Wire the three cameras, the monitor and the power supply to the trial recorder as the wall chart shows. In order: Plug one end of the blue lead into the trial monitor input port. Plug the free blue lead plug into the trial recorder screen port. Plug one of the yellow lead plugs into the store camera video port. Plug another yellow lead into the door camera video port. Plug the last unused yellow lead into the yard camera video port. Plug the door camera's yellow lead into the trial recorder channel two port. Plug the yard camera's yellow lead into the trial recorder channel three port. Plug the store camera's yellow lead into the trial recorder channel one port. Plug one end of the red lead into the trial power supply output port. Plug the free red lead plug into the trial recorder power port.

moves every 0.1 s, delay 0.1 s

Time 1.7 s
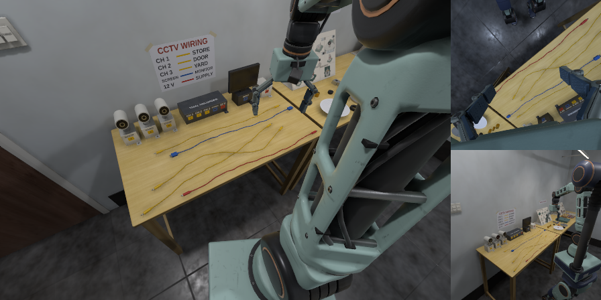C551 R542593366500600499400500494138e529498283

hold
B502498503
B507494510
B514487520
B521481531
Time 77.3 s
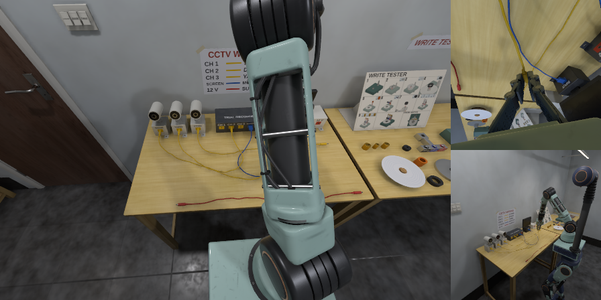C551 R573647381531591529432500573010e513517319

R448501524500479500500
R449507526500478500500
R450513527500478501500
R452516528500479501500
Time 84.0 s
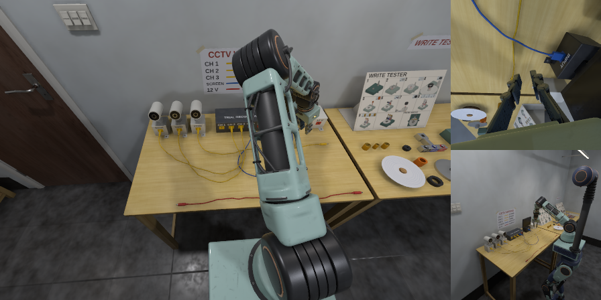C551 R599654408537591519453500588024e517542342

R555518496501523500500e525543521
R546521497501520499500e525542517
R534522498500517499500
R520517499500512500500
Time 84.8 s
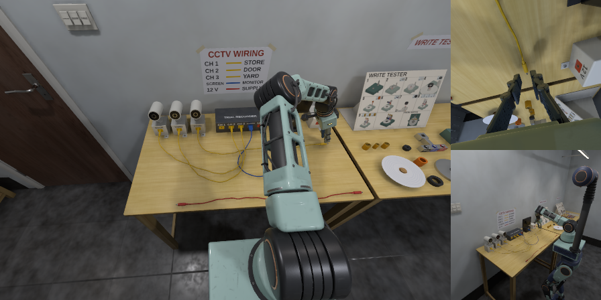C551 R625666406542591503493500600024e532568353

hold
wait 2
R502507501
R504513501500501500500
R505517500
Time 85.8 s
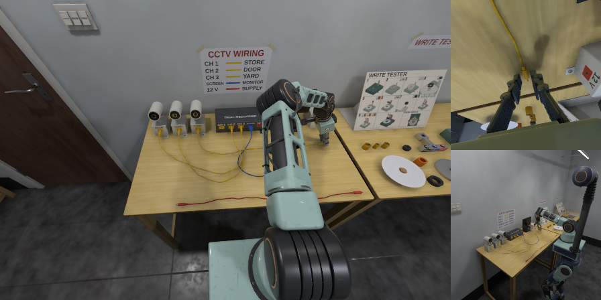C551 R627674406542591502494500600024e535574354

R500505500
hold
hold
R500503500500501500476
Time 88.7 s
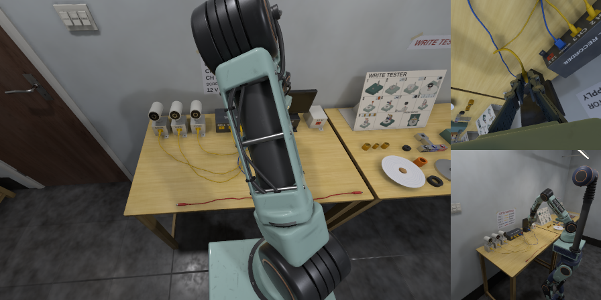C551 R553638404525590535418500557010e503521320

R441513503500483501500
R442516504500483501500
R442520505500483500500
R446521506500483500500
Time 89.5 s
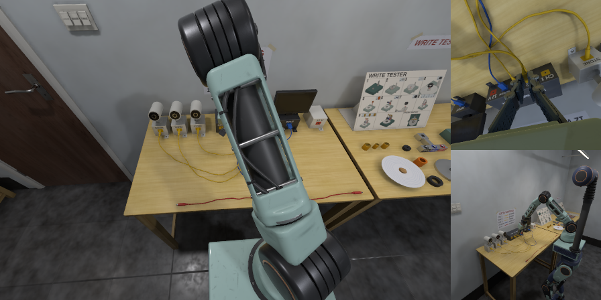C551 R505656410504591542400501508010e497525321

R478528514500490501500
R487522512501493501500
R494514508
R499508504
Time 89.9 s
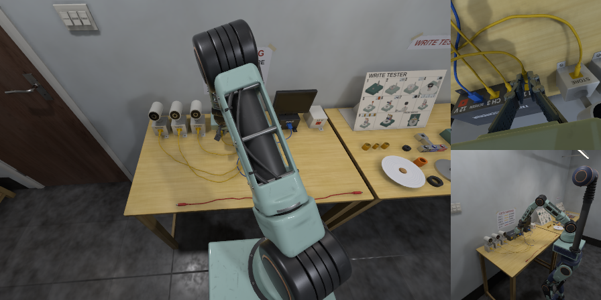C551 R496667415498591542400500495010e499534331

R500503502500500500500
hold
hold
hold
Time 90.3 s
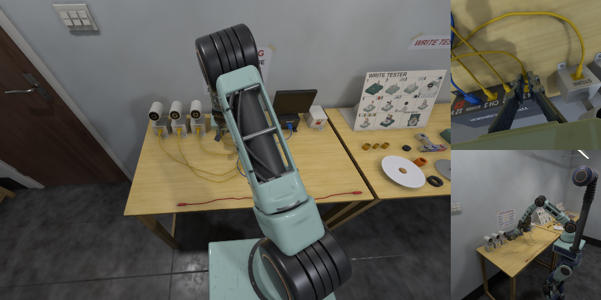C551 R496669416498590543400500494010e500536332

hold
hold
hold
hold
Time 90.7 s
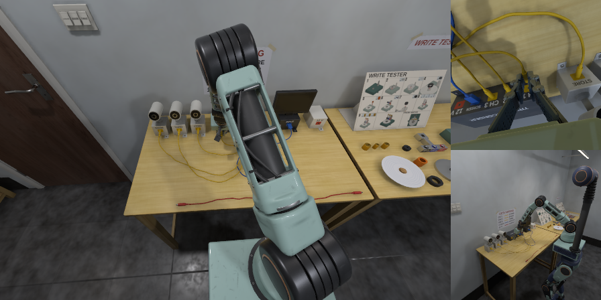C551 R496669416498590543400500494010e499536332

hold
hold
hold
hold
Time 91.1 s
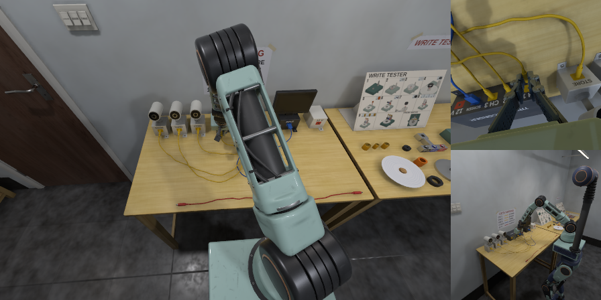C551 R496669416498590543400500494010e499536332

hold
R501499503500499500500
R502499507
R502499508
R500500507500499500500
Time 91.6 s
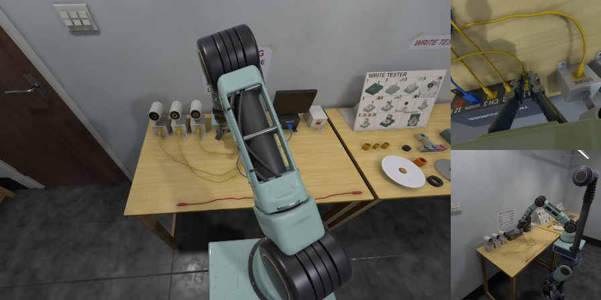C551 R496668418497590543400500494010e500536333

R499500506
R499500506
R500500506
R500500505
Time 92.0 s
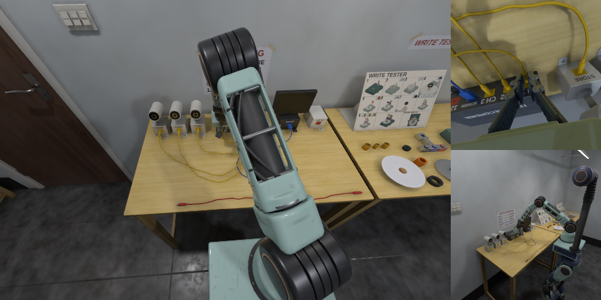C551 R496668421497591542400500493010e500538334

hold
hold
hold
R499499505
R499499508
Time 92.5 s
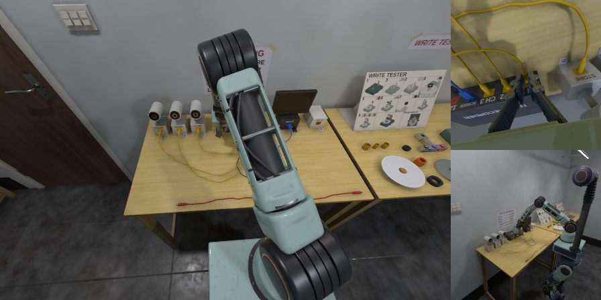C551 R496668421497591542400500493010e500538335

R499499510e495505501
R499500509
R499500511
R499500513
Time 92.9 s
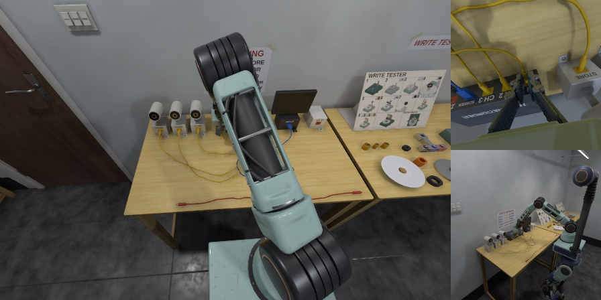C551 R496668423497591541400500493011e498540335

R499499512
R499499510
hold
hold
R499500505
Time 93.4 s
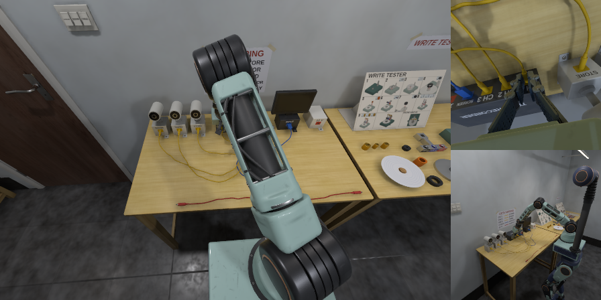C551 R496668424497591540400500493010e498541336

R500500501
R500500499
R500500498
hold
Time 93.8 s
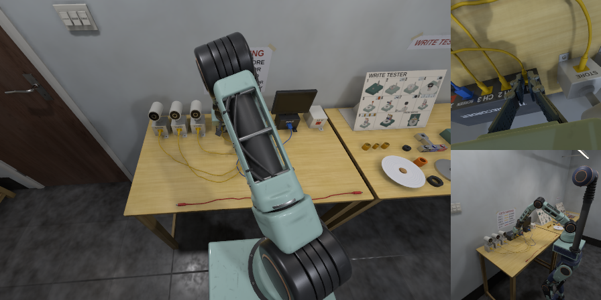C551 R496668423497591542400500493010e498540335

hold
R500500499500500500513
hold
hold
hold
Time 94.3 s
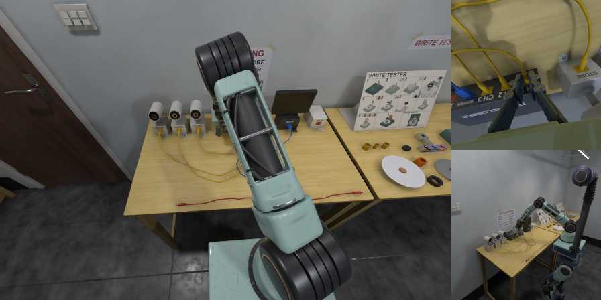C551 R496669423497590543400500493018e499540335

hold
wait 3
R501494497
R503487492500501500500
R510478484500504500500
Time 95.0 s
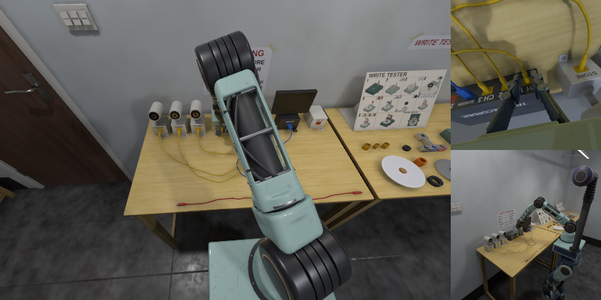C551 R496668423497590543400500493024e499539334

R520472477500508500500
R533474471499512500500
R543481467499515500500
R550487466499516500500
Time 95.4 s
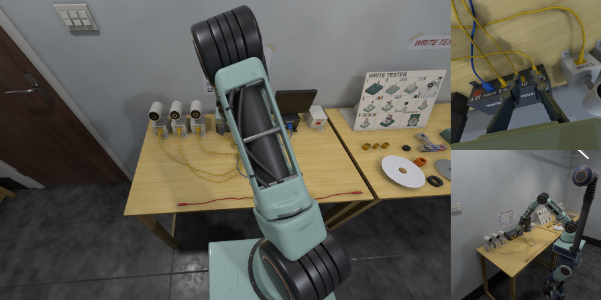C551 R505657413502590543400500504024e500528326

R554490466499517500500
R554494468499517500500
R555496469500517499500
R555497469499517499500
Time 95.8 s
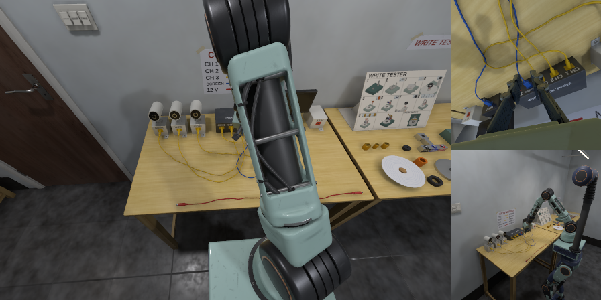C551 R527652398511591541404499528024e506518318

R555498469499517500500
R554499470499517500500
R555500470499517499500
R554500470500517499500
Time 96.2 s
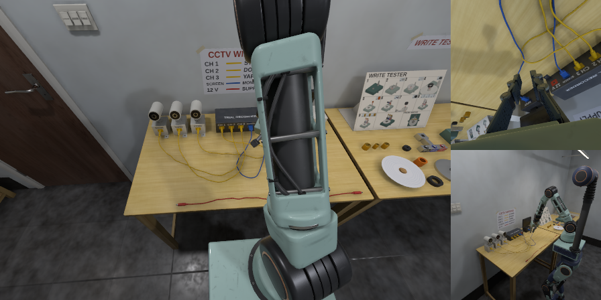C551 R551651384521591536415499552024e514514316

R555501470500517499500
R556502470499516500500
R555503470499516500500
R556504470500517499500
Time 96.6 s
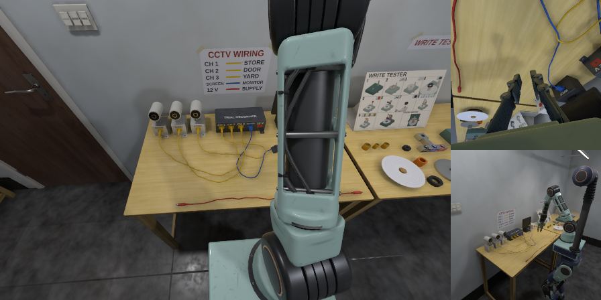C551 R575651371530591530430500572024e525512315

R556505471500517499500
R556506471500517500500
R555506472500516500500
R555507471499517499500
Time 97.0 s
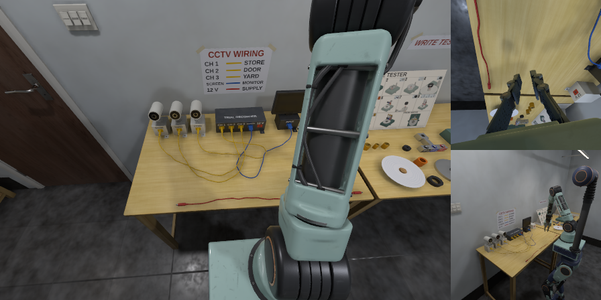C551 R599653358536591521451499587024e538513317

R555510471499517499500
R553512473500516500500
R552514474500516500500
R545517477500514499500
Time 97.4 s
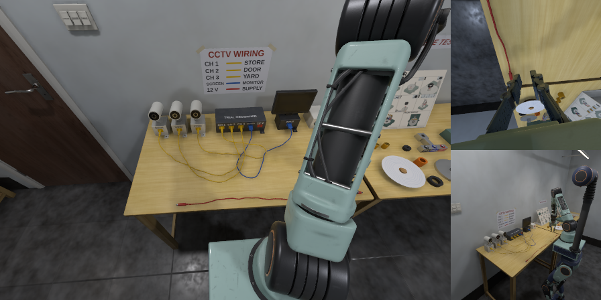C551 R622657345540591511473500596024e551519321

R533519483500511499500
R521515489500508499500
R511510495500505500500
R503505499
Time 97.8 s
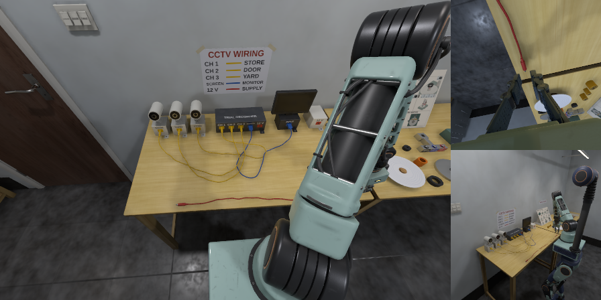C551 R638665337542591503491500600024e561527325

hold
hold
hold
R500509501
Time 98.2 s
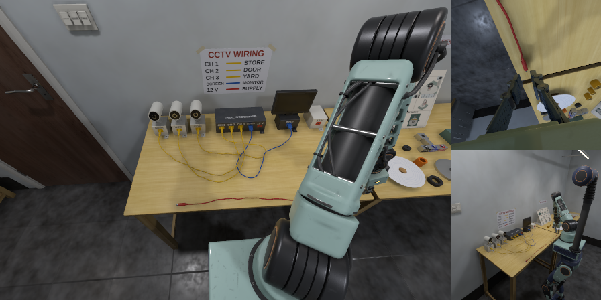C551 R639666337542591503493500600024e562529326

R500518501500501500500
R500522501
R499520502
R499515500
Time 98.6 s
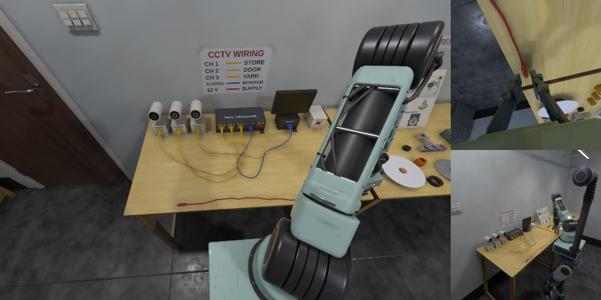C551 R639673337542591502494500600024e566532327

R500508500
R500503500
R500501500
hold
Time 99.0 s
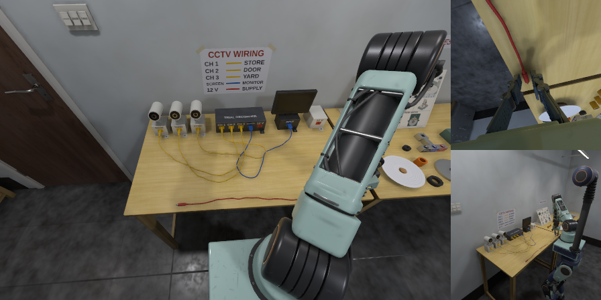C551 R639676337542591502494500600024e569535328

hold
R500500500500500500476
hold
hold
hold
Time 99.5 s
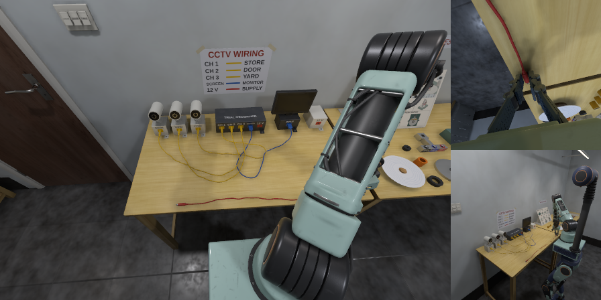C551 R639676337542591502494500600011e569535328

hold
hold
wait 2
R500493501500498500500
R500485504500494500500
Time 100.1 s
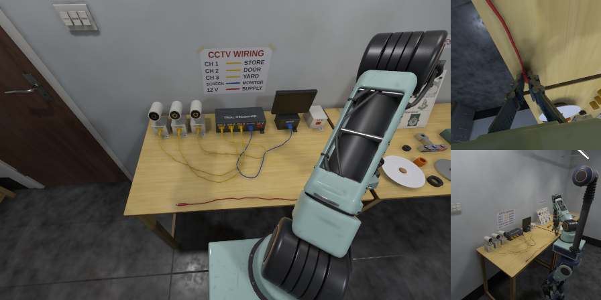C551 R639677337542591502494500600010e569535328

R498473512500487500500
R496465522500481500500
R495466534500476500500
R493473544500473500500
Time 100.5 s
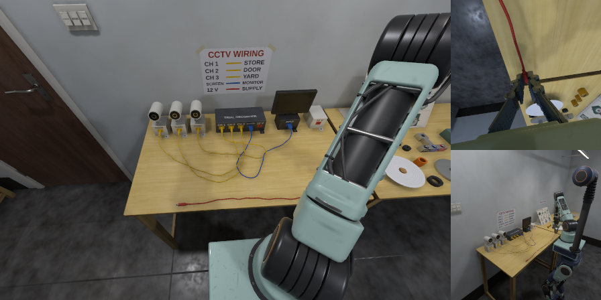C551 R638666343541591510475500597010e567526321

R493481551500472500500
R492489555500472500500e510501494
R492495557501472500500e515508499
R492500557501472500500e520514500
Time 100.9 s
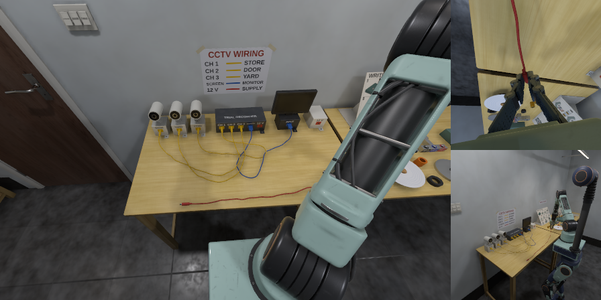C551 R635657364533591525438501578010e568523316

R493504557501472500500e525520502
R493507556501472501500e525525506
R493510557501472501500e526531509
R493513557501472500500
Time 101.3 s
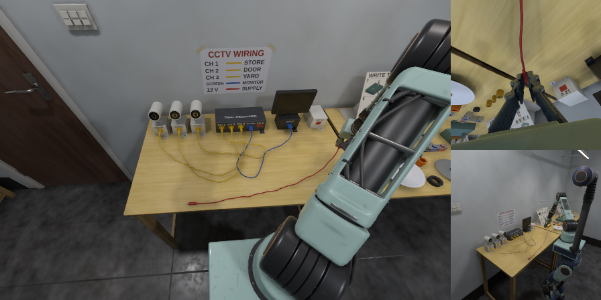C551 R632658389519591537411500545010e577531319

R494515554501473500500
R495516550501475500500
R497516542502481500500
R498514532502487500500
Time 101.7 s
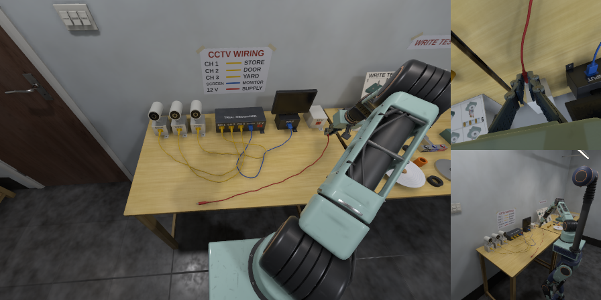C551 R629664413502591541400500506011e585550326

R498509520501493500500
R499505510
R499502504
R500501501501500500500
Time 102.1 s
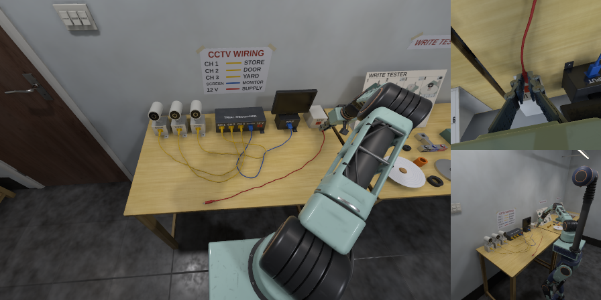C551 R629668422497591541400500493011e587562330

R500501500
hold
hold
R500500505
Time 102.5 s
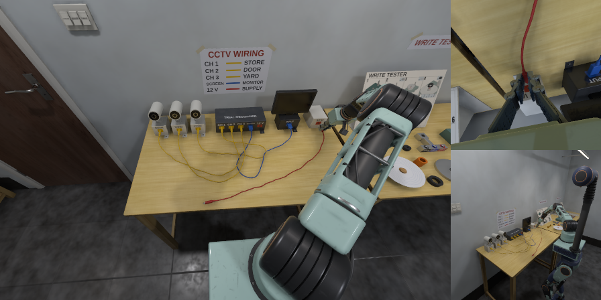C551 R629668423497591542400500493011e587562330

R500500509
R500501510
R500500510
R500500508
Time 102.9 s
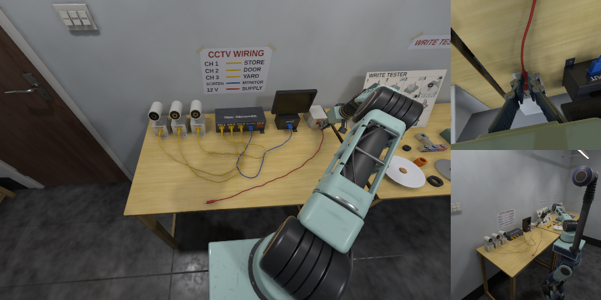C551 R629668426497591542400500493011e587565332

R500500507
R500499507
R499500507
R499500506
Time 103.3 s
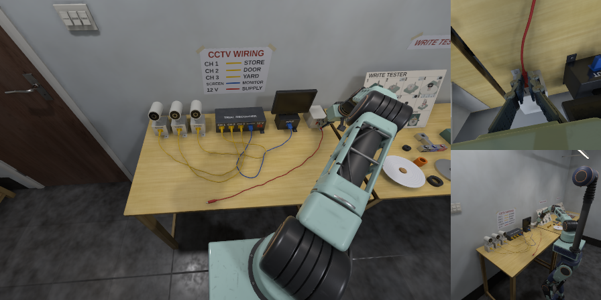C551 R629668429497591542400500493011e586569334

hold
hold
R499500507
R499500510
R499500512
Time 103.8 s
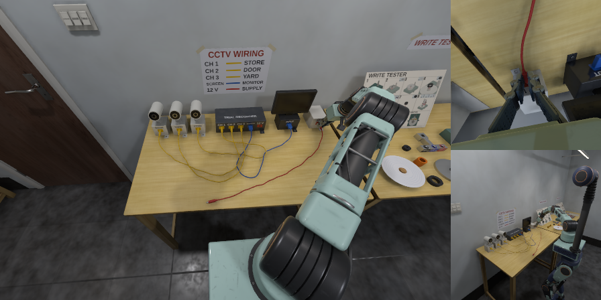C551 R629668430497591541400500493010e585570335

R498500514
R498499513
hold
R499499511
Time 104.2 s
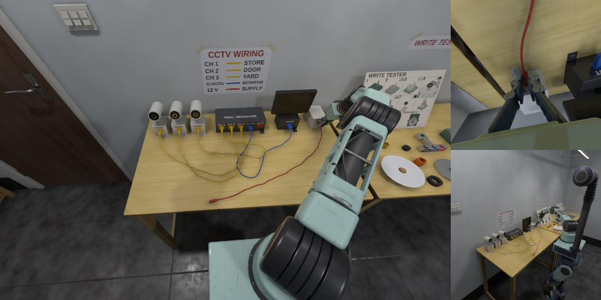C551 R629669431497592540400500493010e585573336

hold
hold
R499499506
R499499501
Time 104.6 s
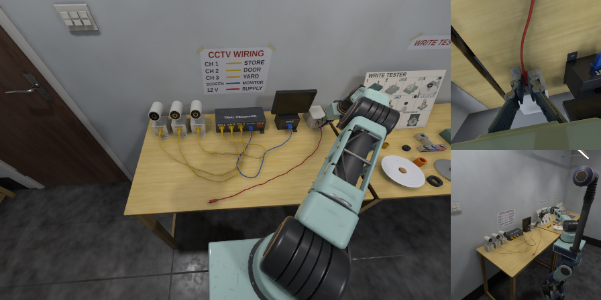C551 R629669431497592540400499493010e585574336

R499500499
R499500499501499500500
R499500499
hold
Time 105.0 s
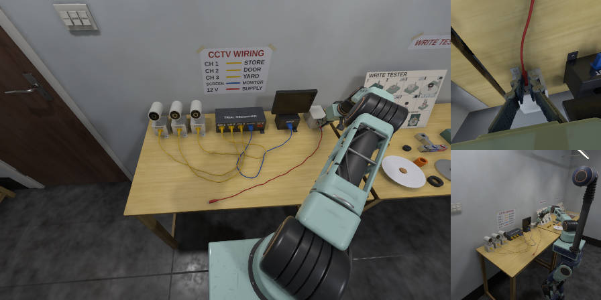C551 R629669430497591542400500493010e585570334

hold
R499500499500500500513
hold
hold
hold
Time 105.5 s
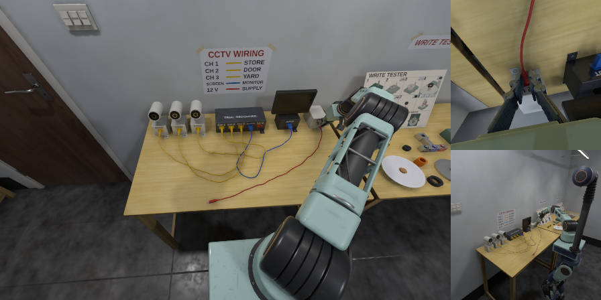C551 R628669430497591542400500493020e585570334

hold
hold
R500494497
R499487492500499500500
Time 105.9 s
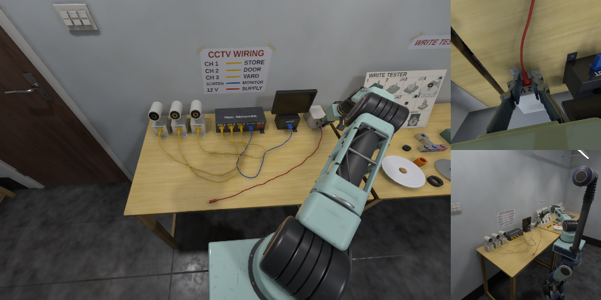C551 R629669430497591542400500493024e585570334

R493478484500496500500
R484473476500492500500
R474474469500488500500
R463480465499484501500
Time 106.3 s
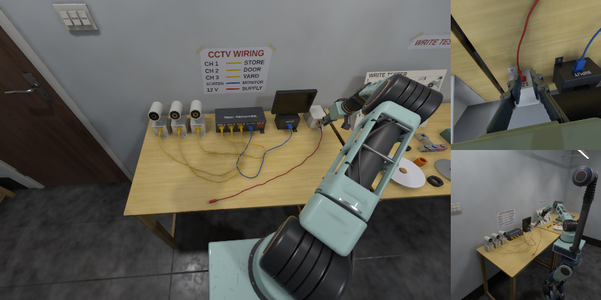C551 R624658422494590542401501484024e586556329

R457487464499483501500
R454490463499482500500
R453493464499482500500
R452495465499482501500
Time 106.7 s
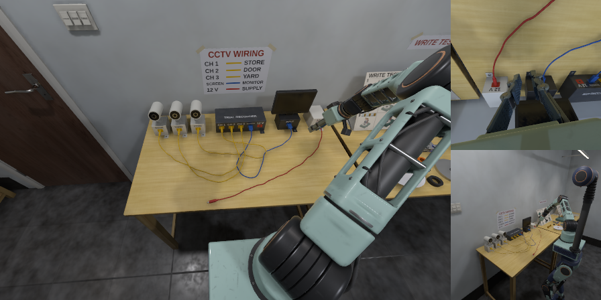C551 R605653406484591539408501460024e586538317

R451497464499482501500
R451498465499482501500
R450499465499482501500
R451499466499482501500
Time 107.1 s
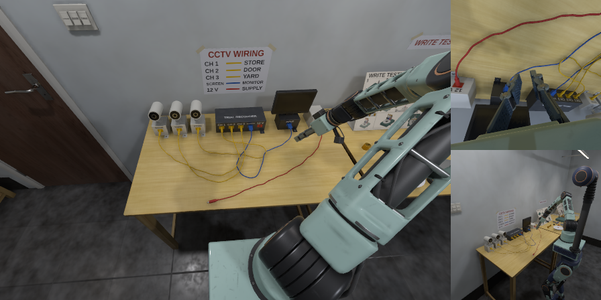C551 R583651391474591533422501438024e584528308

R450500466499482501500
R450501466499482500500
R450502466500482500500
R451502467500482501500
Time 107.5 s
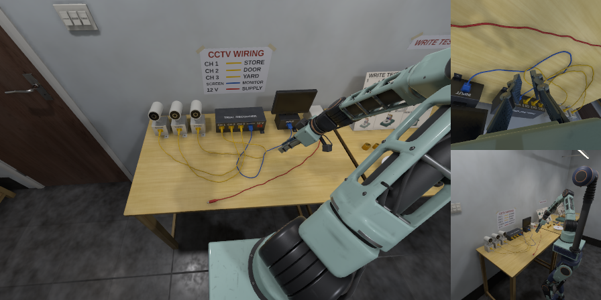C551 R561651376467591525441501419024e580521302

R450502467499482501500e490492499
R450503467499482500500e487492502
R449504467499482500500e489494504
R451504467499483501500e490497506
